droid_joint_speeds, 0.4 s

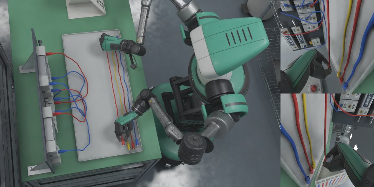R joints 135 49 -128 129 38 -99 52, 519 -288 45, 13 -84 -53, 99 13 4, 0, tips 15 36 125, 16 58 126, 6 44 64, -10 42 57, -22 41 52. L joints 136 33 -127 124 49 -101 60, 520 223 45, 14 84 -53, -99 14 -4, 1, tips 15 -36 124, 16 -59 125, 7 -45 63, -10 -43 57, -22 -41 52. Torso joints 158. Base. Camera 720 570 1592, -19 -33 -93, -97 20 13

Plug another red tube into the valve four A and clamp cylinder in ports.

[0.01, 0.01, 0.00, 0.00, 0.00, 0.00, -0.01, 1.00, 0.000, 0.000, 0.000, 0.000, 0.000, 0.000, -0.001, 0.001, 0.002, 0.000, 0.000, 0.000, 0.000, 0.000, 0.000, 0.00, 0.00, 0.00, 0.01, 0.00, 0.00, 0.00, 1.00, -0.002, -0.003, -0.002, 0.000, 0.000, 0.000, 0.000, 0.000, 0.003, 0.000, 0.001, 0.003, 0.000, 0.000, 0.000, 0.000, 0.000, 0.000, 0.000]
